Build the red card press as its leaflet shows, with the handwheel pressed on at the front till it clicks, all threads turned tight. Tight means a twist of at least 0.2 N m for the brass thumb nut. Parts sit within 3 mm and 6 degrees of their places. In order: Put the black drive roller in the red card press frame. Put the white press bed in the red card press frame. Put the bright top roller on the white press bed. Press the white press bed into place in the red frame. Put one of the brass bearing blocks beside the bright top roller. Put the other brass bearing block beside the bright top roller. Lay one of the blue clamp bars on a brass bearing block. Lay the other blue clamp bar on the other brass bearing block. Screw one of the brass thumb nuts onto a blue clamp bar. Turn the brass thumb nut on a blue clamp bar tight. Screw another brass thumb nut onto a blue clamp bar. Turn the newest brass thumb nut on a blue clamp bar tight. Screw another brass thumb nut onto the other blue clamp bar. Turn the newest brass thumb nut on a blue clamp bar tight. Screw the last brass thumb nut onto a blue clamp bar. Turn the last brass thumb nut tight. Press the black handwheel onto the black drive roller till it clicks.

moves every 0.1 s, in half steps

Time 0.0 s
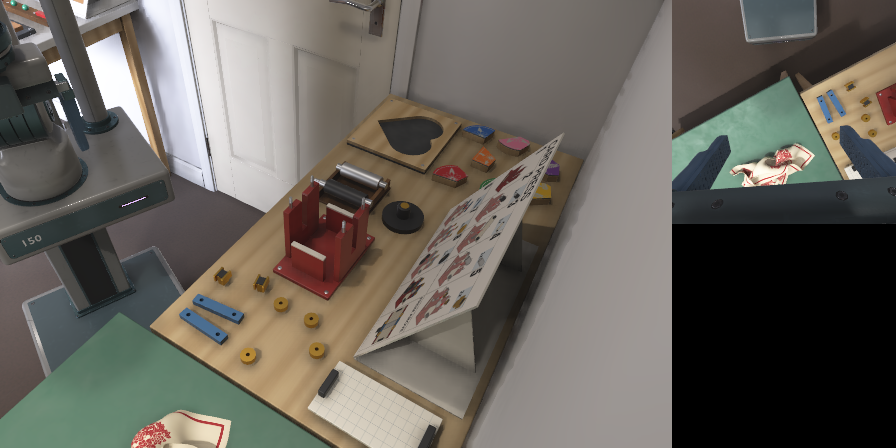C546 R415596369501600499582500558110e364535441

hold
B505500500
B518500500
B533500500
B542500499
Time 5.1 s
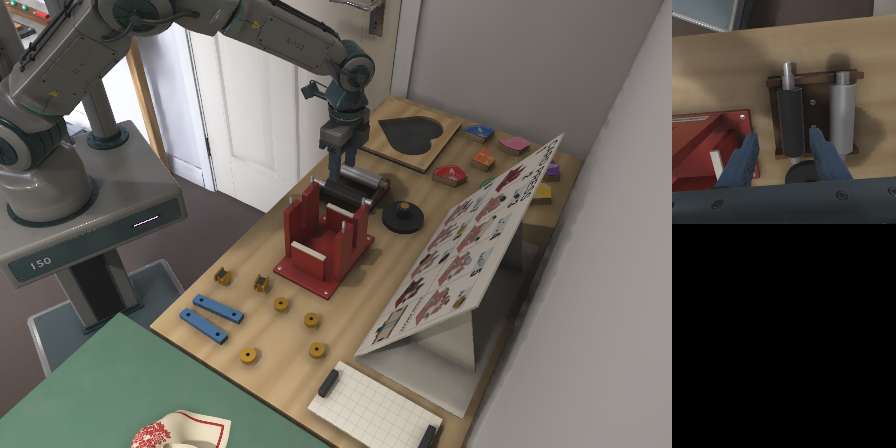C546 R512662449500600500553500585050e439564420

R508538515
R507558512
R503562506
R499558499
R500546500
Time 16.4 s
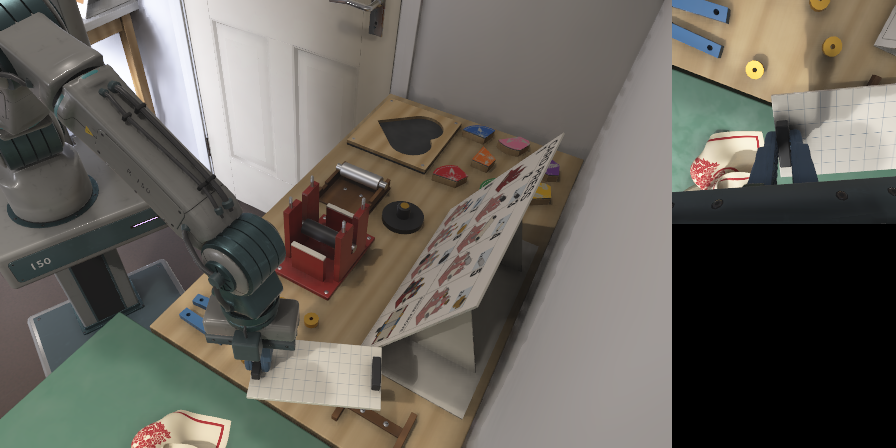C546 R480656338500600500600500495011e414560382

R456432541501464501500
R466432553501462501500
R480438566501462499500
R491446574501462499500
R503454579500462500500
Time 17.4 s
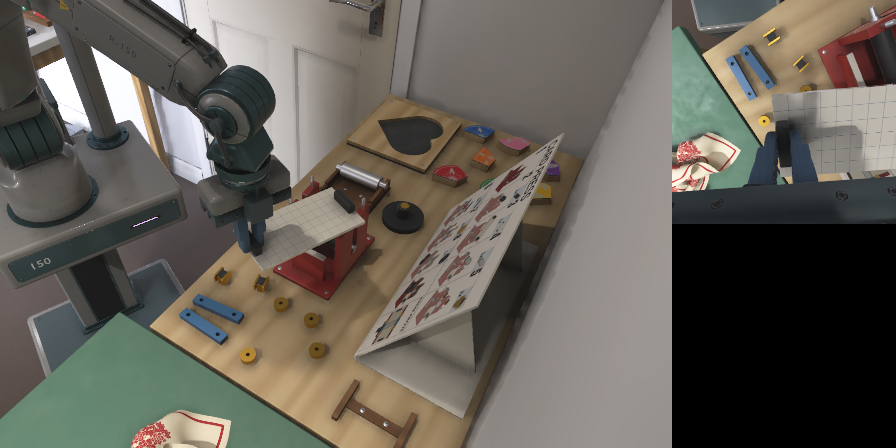C546 R478634374499600500581501559011e401544401

R551512578501462499500
R553522572501462499500
R556534563501462499500
R554542556501464499500
R535550536501476499500
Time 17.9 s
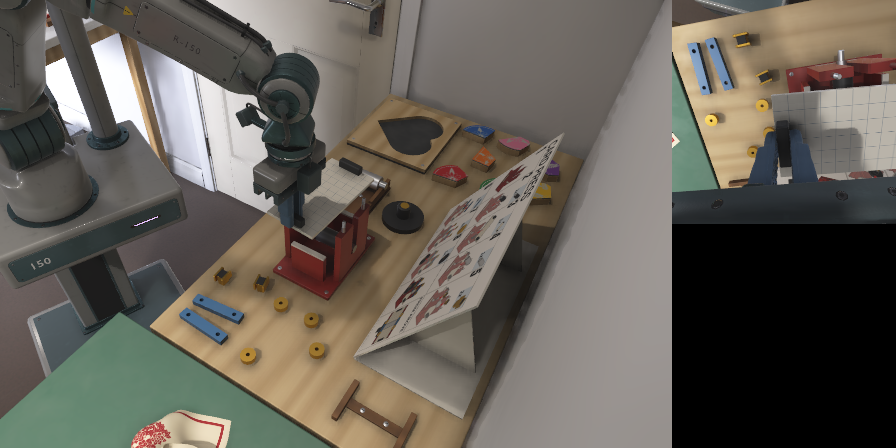C546 R492641392500600500556500583011e411549401

R515552514
R501534501
hold
hold
hold
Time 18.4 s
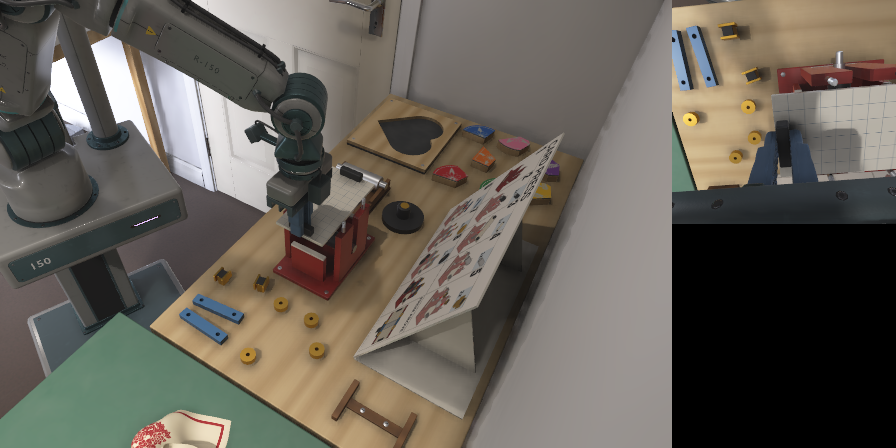C546 R494648394500600500553500585011e415551400

R499504501503500497500
R499508501504500493500
R499512501
R499512501e498504490
R499512501
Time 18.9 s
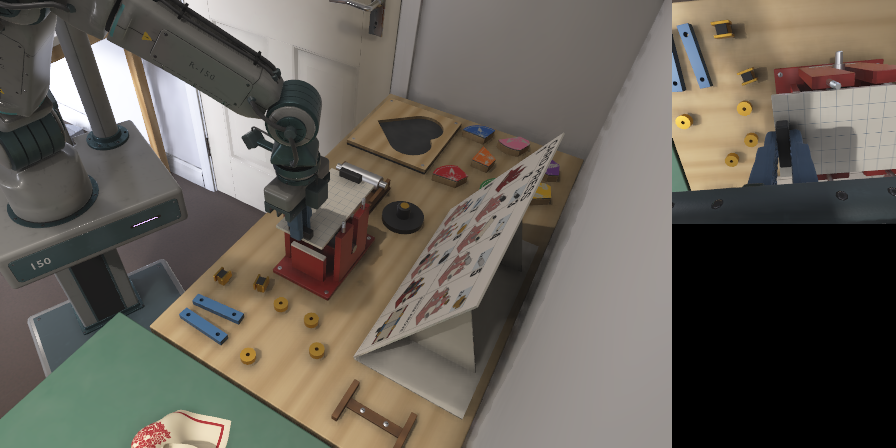C546 R494651394503600501553497585011e414551399

R500514500
R500526500500500500500
R500540500497500500500
R499548499496500502500
R499548499
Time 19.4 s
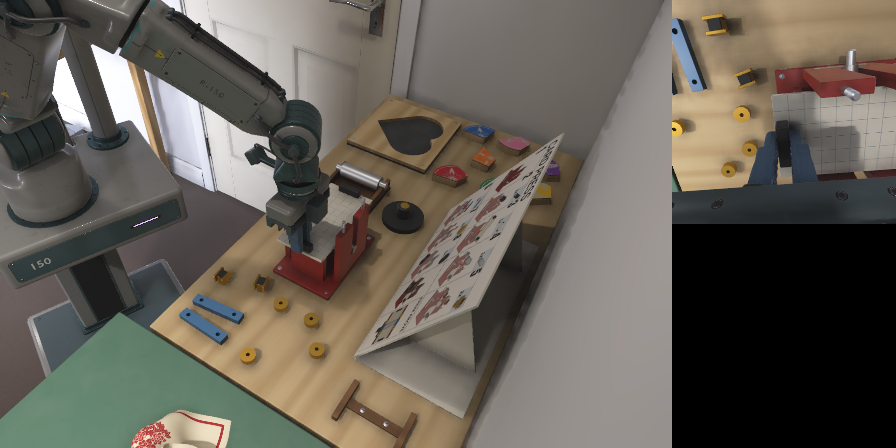C546 R493660394502600499553500585011e418554398

R500538500
R500522500
hold
hold
R500500500
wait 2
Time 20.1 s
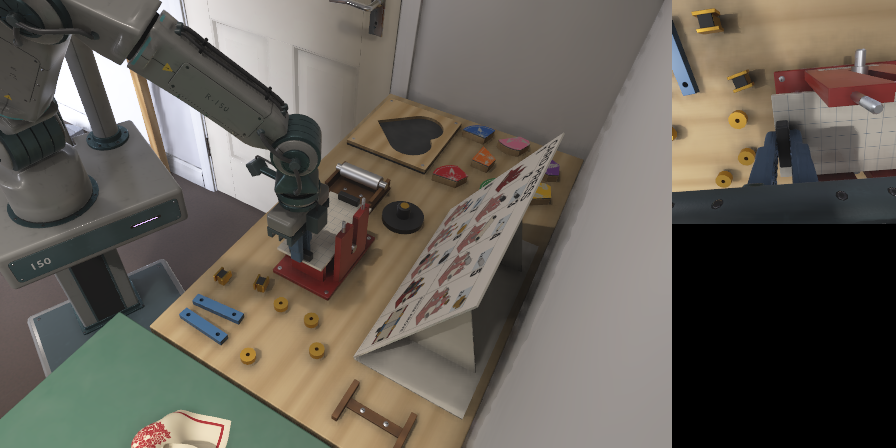C546 R494664394502600499553499585011e420556397

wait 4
R500502500500500500515
hold
hold
hold
R499500501500500500516
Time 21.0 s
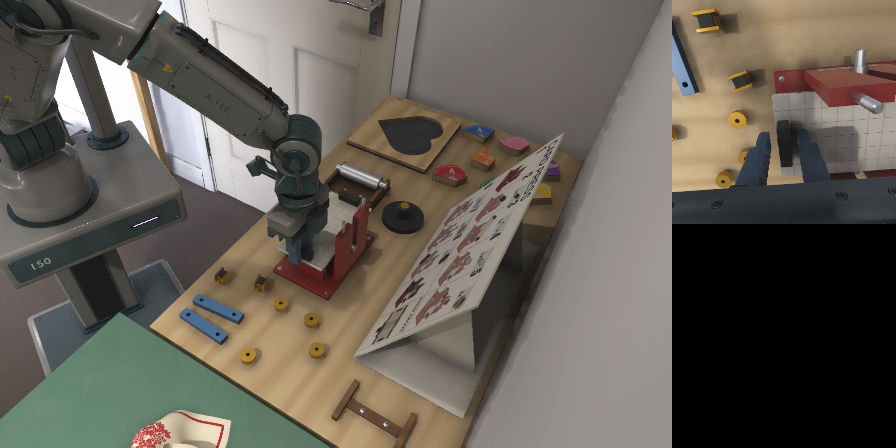C546 R494664394502600499553499585026e420556397

hold
hold
hold
R500486500
R500458500
R510442518
